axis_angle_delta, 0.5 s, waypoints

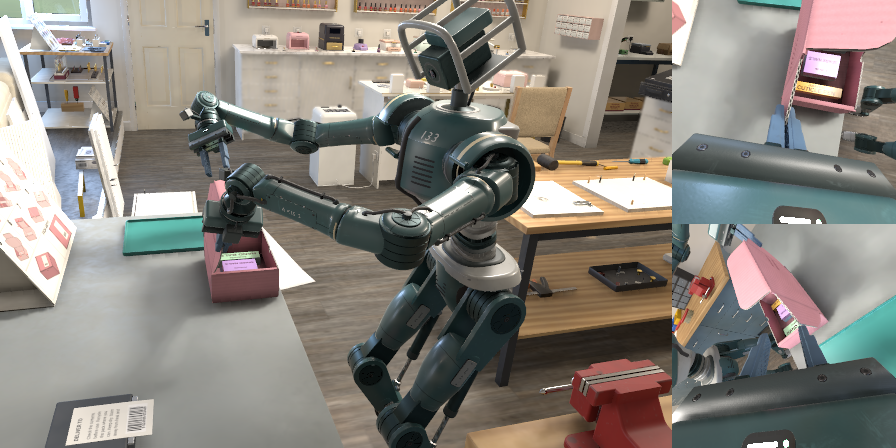R 561 -245 220, -8 79 -61, 85 -26 -45, 40. L 583 97 162, 18 -53 -83, -98 -2 -20, 2. Base. Camera 677 1204 688, -27 -88 -39, -96 27 5

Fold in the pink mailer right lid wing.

right position: 0.9 0.3 -0.7; rotation: -0.47 -0.81 0.35 37.0
left position: 0.0 0.0 0.0; rotation: -0.77 -0.47 -0.42 0.3; gripper: 0.0
base: 0.0 0.0 0.0
